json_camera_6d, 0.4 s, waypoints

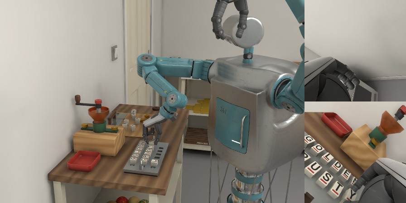R -3 177 1353, -1 95 30, -98 -7 20, 10, tips 16 29 124, 15 62 125, 7 45 63. L 194 -171 762, -1 95 30, 88 -13 45, 45, tips 15 -17 124, 21 -77 125, 4 -77 125. Base. Camera 1471, 1 -95 -30
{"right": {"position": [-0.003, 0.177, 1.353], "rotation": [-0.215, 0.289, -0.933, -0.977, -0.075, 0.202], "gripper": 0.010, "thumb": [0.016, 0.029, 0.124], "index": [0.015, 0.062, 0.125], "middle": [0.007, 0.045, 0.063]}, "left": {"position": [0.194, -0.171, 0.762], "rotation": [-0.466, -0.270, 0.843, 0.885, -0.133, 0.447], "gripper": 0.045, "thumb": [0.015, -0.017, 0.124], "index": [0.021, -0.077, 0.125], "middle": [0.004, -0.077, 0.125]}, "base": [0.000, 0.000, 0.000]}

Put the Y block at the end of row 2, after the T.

{"right": {"position": [-0.003, 0.187, 1.357], "rotation": [-0.215, 0.289, -0.933, -0.976, -0.075, 0.202], "gripper": 0.000, "thumb": [0.017, 0.039, 0.122], "index": [0.016, 0.052, 0.122], "middle": [0.007, 0.045, 0.063]}, "left": {"position": [0.194, -0.171, 0.762], "rotation": [-0.466, -0.270, 0.842, 0.885, -0.133, 0.447], "gripper": 0.045, "thumb": [0.015, -0.017, 0.124], "index": [0.021, -0.076, 0.125], "middle": [0.004, -0.077, 0.125]}, "base": [0.000, 0.000, 0.000]}
